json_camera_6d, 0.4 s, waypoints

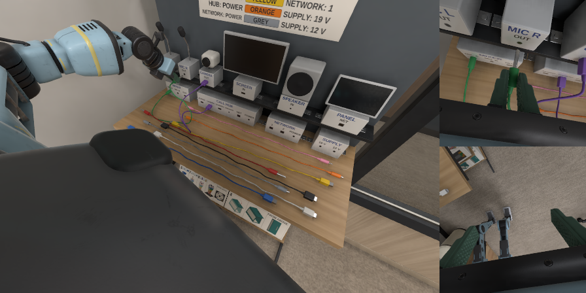R 416 167 127, 0 64 77, 71 54 -45, 110. L -182 -274 718, 29 14 95, 86 39 -32, 14. Base. Head 44 50. Camera 511, 0 -64 -77
{"right": {"position": [0.416, 0.167, 0.127], "rotation": [0.699, -0.548, 0.459, 0.715, 0.536, -0.449], "gripper": 0.110}, "left": {"position": [-0.182, -0.274, 0.718], "rotation": [0.411, -0.911, 0.006, 0.864, 0.388, -0.321], "gripper": 0.014}, "base": [0.000, 0.000, 0.000], "head": [0.774, 0.873]}

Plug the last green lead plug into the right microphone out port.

{"right": {"position": [0.417, 0.167, 0.128], "rotation": [0.699, -0.547, 0.460, 0.715, 0.536, -0.449], "gripper": 0.110}, "left": {"position": [-0.170, -0.288, 0.728], "rotation": [0.411, -0.912, 0.004, 0.863, 0.388, -0.324], "gripper": 0.000}, "base": [0.000, 0.000, 0.000], "head": [0.772, 0.873]}
